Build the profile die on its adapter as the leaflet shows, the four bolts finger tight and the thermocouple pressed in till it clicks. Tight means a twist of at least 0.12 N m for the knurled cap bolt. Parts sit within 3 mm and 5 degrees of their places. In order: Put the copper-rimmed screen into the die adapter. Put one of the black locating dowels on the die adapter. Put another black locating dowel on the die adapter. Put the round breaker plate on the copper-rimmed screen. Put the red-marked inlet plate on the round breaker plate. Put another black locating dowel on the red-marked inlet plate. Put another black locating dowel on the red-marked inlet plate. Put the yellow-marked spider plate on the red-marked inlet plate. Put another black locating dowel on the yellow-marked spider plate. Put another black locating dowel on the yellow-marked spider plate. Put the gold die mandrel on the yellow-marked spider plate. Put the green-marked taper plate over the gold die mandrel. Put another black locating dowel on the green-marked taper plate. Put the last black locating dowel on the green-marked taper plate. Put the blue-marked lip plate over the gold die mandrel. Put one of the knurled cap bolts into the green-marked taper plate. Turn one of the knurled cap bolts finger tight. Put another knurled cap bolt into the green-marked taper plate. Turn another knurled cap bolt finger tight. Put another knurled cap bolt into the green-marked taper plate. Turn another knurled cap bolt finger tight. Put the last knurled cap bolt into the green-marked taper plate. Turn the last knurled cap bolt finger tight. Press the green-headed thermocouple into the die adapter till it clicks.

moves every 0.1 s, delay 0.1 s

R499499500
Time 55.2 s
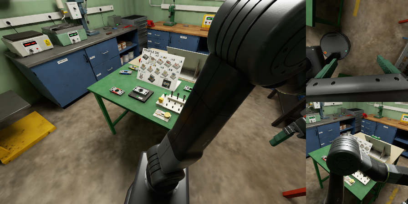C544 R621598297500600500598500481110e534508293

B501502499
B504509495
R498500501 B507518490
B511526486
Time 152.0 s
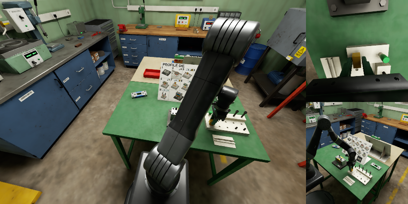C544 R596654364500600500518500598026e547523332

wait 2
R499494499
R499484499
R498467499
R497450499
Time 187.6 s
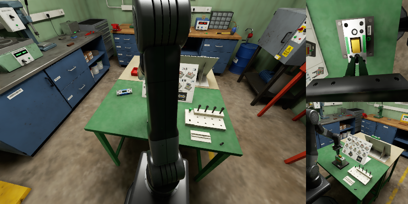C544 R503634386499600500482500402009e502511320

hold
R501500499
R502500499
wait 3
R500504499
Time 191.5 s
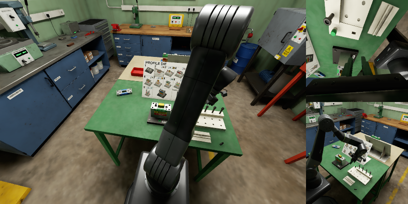C544 R563629368451587491520501402023e538517326

R541525462496491510500
R541524462496491510500
R541523462496491510500
R541524462495490510500
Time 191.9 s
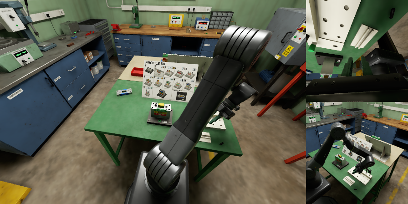C544 R582640351439577480532501405023e559529332

R540524463494490510500
R537522465495492509500
R527519475496494506500
R514516486497496502500
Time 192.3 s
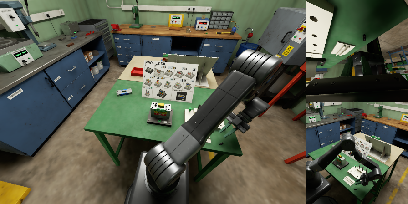C544 R599650335431564467544501410023e579545333

R504509495
hold
R500500500500499500500
hold
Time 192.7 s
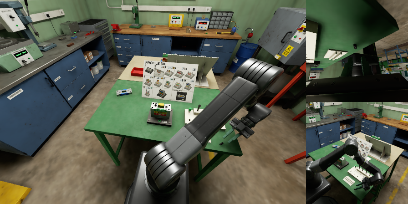C544 R603655332431562463547500412023e583551334

R499499499
R498500499
R498505500500501499500
R497511500
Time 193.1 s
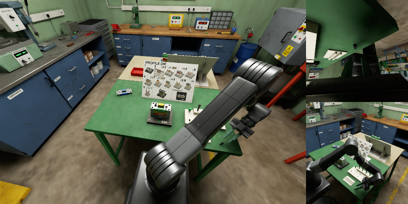C544 R604655332431562462548500412023e583551334

R497516499500501500500
R497518500
R498515500
R499510500
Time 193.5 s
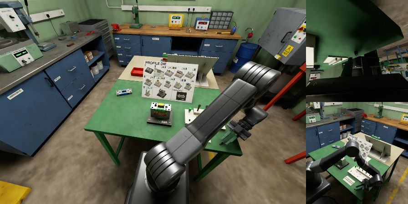C544 R603661332430562463547500411023e585555336

R499504499
hold
hold
hold
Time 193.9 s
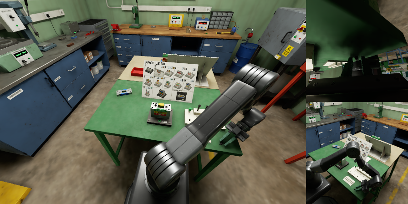C544 R603664332430562463547500411023e586557336

hold
hold
R498499499
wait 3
R499499500500500500477
hold
hold
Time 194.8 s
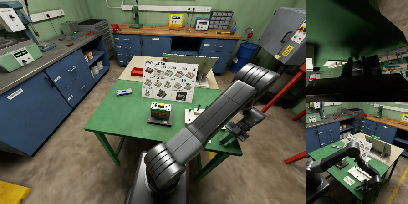C544 R602664332430562463547500411023e586556336

R499500499
hold
hold
R499494499
R499485499
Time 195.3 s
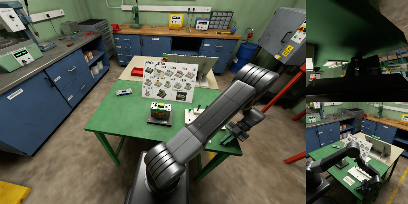C544 R602664332430562463547500411008e586557336

R489478506503502495500
R472476517506506487500
R458477525508509481500
R452482529510510478500
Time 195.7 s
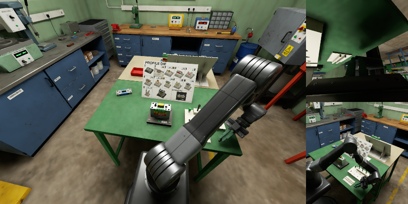C544 R597656335435569469543500410008e577545334

R452486530510511476500
R452486530509511476500
R452485530508511476500
R453484530507511475500
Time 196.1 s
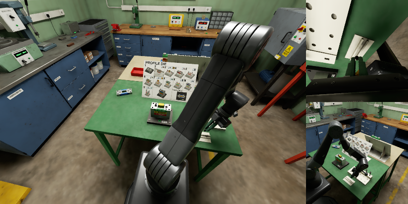C544 R576650349461591488528500404008e550522328

R454483529505511475500
R455483528504510476500
R456484527504510476500
R457484526503510476500
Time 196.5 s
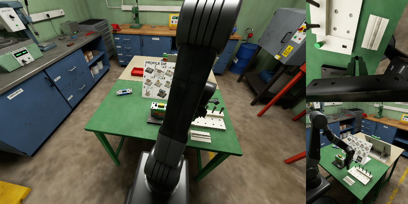C544 R557643362496600499512499401008e523511319

R457484526502510477500
R456483527500510476500
R455482527499510475500
R455484526499510475500
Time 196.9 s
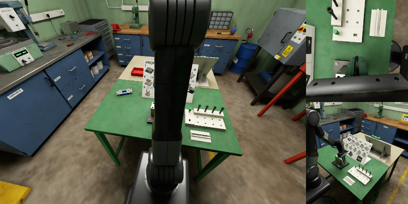C544 R537635373532595498496500400008e507509317

R461489522498510478500
R475501515498507486500
R488510507499503493500
R497507502
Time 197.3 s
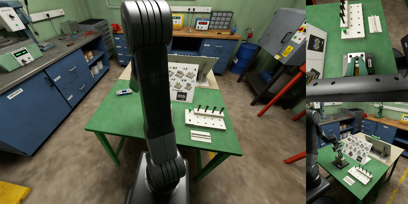C544 R521632382559580490483500401009e494515329

hold
R501500498500501500500
hold
hold
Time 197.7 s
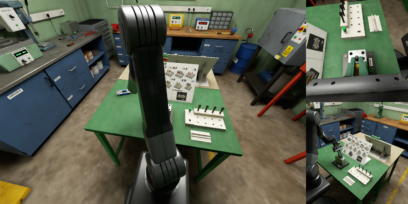C544 R520633383561579490482501402009e492517332

hold
hold
R502500500
hold
R502499499
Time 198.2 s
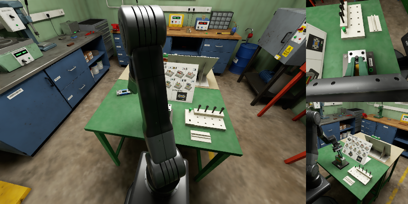C544 R520634383561579489482500402009e492517332

hold
hold
R500497499500495503500
R501494499501490507500
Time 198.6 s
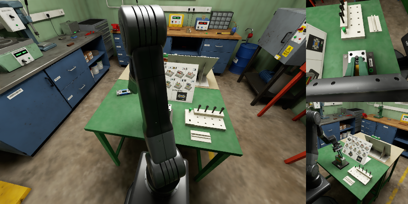C544 R520634383561579490483500401009e492517332

R501491498501482512500
R501491498500475515500
R500492497498473514500
R500495497497473513500
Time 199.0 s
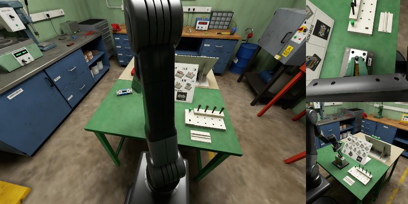C544 R521630383546589506513500401009e498511320

R500497498497472511500
R501497498496470510500
R501497497495469508500
R501498497495468506500
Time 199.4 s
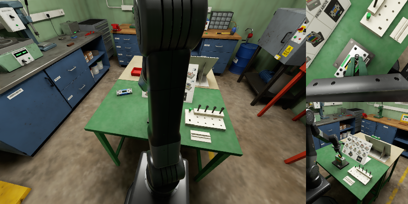C544 R521629382525595517555500416009e504508309

R501499498496467504500
R501499499497467502500
R502500498497467501500
R502500498498466500500
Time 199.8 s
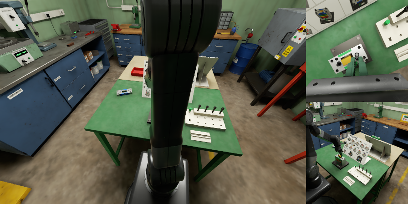C544 R521628381510597520588501452009e507507305

R503500499500466500500
R503501499502467500500
R503502500504467500500
R502502500506467500500
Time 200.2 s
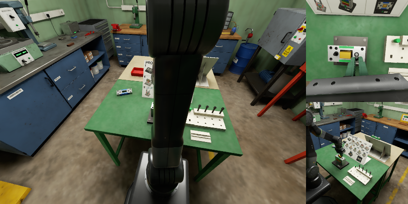C544 R522629381499597524600501501009e509506303

R502503500509469501500
R502503501510471503500
R501504501510472505500
R501505500510472507500
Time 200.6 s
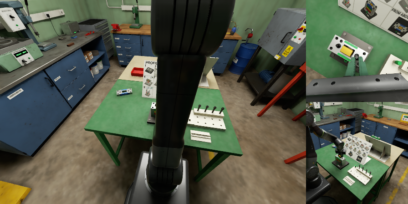C544 R523630382483593533589500545009e511506303

R500505500511472509500
R500505501512472511500
R500505501510478510500
R500504500506485507500
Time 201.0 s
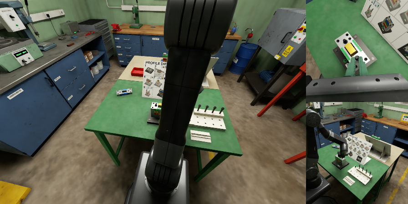C544 R523633382456582536564501577009e518508312

R499502499503492503500
hold
hold
R499500500500500500500
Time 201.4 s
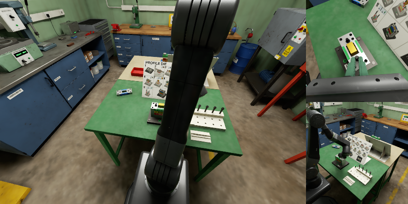C544 R523634382449579534556500583009e522510317

hold
hold
R499502500
R498504501
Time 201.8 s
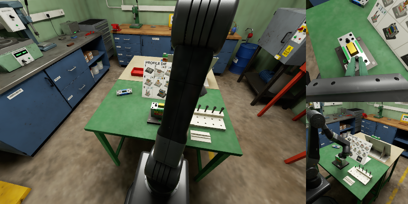C544 R523634382449579534556500583009e522510318

R498504501
R500504500
R500504499
hold
